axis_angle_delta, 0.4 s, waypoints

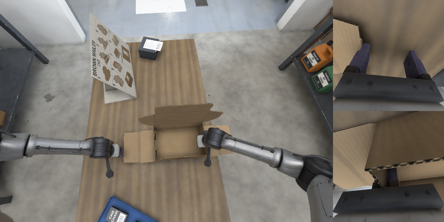R 374 -179 825, 9 5 -99, -13 99 4, 3. L 293 276 825, 1 1 -100, -13 99 1, 73. Base. Head 3 68. Camera 217 3 1618, 38 2 -93, 6 -100 0

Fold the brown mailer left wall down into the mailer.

right position: -0.2 0.2 -0.5; rotation: -0.90 -0.34 -0.25 1.9; gripper: 0.0
left position: 0.4 -3.3 6.6; rotation: -0.97 -0.18 -0.15 0.4; gripper: 7.4
base: 0.0 0.0 0.0
